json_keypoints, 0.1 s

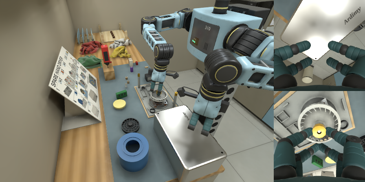R 405 97 960, 9 -5 -99, 49 87 0, 19, tips 18 -18 130, 19 18 130, -19 4 125, -19 -5 126. L 382 415 1044, 0 -1 -100, -74 -67 0, 28, tips 19 22 110, 19 -22 109, -19 -22 109, -19 22 109. Base. Camera 655 659 1440, -20 -76 -62, -96 28 -3
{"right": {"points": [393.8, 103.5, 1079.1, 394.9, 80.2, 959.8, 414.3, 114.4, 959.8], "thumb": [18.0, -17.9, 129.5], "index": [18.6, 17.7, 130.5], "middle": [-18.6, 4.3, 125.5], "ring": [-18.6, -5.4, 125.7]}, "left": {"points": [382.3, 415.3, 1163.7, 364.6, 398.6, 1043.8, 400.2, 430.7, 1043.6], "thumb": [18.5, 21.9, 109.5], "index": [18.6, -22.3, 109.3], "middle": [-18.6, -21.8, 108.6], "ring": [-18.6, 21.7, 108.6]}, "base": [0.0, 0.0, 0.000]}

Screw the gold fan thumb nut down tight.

{"right": {"points": [392.2, 101.2, 1079.1, 386.5, 84.5, 959.8, 408.6, 95.4, 959.8], "thumb": [18.5, 7.6, 117.0], "index": [18.6, -21.3, 106.0], "middle": [-18.6, -18.7, 110.0], "ring": [-18.6, 18.1, 110.2]}, "left": {"points": [382.4, 415.3, 1163.4, 364.7, 398.6, 1043.5, 400.2, 430.6, 1043.3], "thumb": [18.5, 22.7, 109.4], "index": [18.6, -22.7, 109.2], "middle": [-18.6, -21.9, 108.5], "ring": [-18.6, 21.8, 108.5]}, "base": [0.0, 0.1, 0.000]}
